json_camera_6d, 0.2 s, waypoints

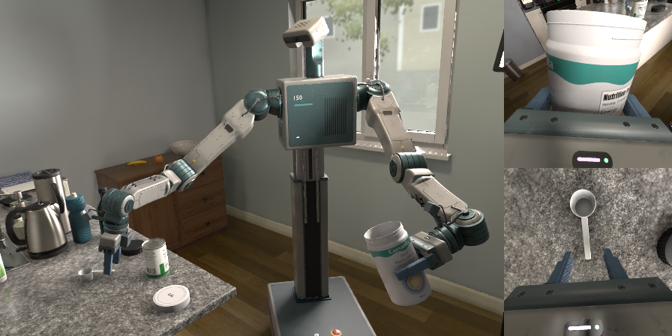R -426 294 1131, -19 94 29, 3 -28 96, 51. L 332 235 883, -89 45 -1, -3 -4 100, 94. Camera 617, -6 -96 -28
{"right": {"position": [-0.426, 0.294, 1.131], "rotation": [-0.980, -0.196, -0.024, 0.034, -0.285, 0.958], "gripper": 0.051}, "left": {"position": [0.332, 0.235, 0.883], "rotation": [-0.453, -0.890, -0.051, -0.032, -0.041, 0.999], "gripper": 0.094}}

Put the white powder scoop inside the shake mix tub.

{"right": {"position": [-0.428, 0.309, 1.136], "rotation": [-0.980, -0.198, -0.025, 0.033, -0.283, 0.959], "gripper": 0.032}, "left": {"position": [0.332, 0.234, 0.883], "rotation": [-0.452, -0.891, -0.049, -0.032, -0.039, 0.999], "gripper": 0.084}}
